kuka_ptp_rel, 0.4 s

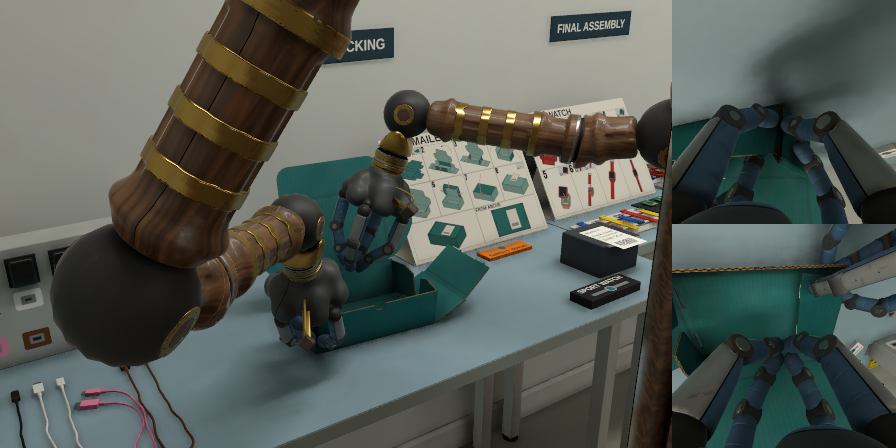R joints 40 31 -80 94 39 -79 5, 647 0 128, 14 32 -93, 76 57 32, 7, tips 0 -13 179, 14 -1 180, -1 14 179, -14 0 179. L joints 77 37 -122 104 23 -55 -23, 580 125 47, 40 -27 -88, -22 90 -37, 32, tips 0 9 177, 21 -2 178, -2 -43 186, -36 -5 177. Torso joints 573. Base. Camera -293 558 590, 82 -46 -34, -50 -87 -4

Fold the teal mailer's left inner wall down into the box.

R: PTP_REL {A1 13.61, A2 -1.16, A3 -4.25, A4 3.98, A5 1.79, A6 -4.66, A7 -7.08}
R: GRIP(5.8)
L: PTP_REL {A1 -0.02, A2 -0.02, A3 0.00, A4 -0.08, A5 0.00, A6 0.05, A7 -0.02}
L: GRIP(17.3)
